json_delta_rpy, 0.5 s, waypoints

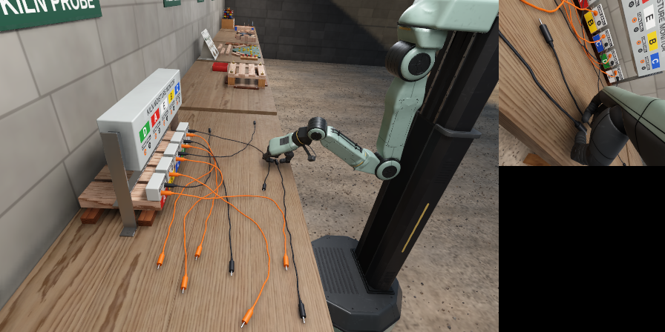R 456 -89 7, -2 -48 -87, 100 -3 -1, 10, tips 22 36 129, 24 77 130, 8 52 90, -13 48 80. Base. Camera 614 939 622, -3 -85 -53, -100 0 6

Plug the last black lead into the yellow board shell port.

{"arm": {"position": {"x": 0.0, "y": 0.0, "z": -8.0}, "rotation": {"roll": 0.1, "pitch": 0.0, "yaw": 0.6}, "grip": 0.01, "thumb": {"thumb_x": 0.0, "thumb_y": 5.3, "thumb_z": -0.5}, "index": {"index_x": 0.3, "index_y": -8.1, "index_z": 0.1}, "middle": {"middle_x": 0.0, "middle_y": 0.1, "middle_z": -0.7}, "ring": {"ring_x": 0.0, "ring_y": 0.4, "ring_z": -0.4}}, "base": {"forward": -0.3, "left": 0.0, "turn_left": 0.0}}
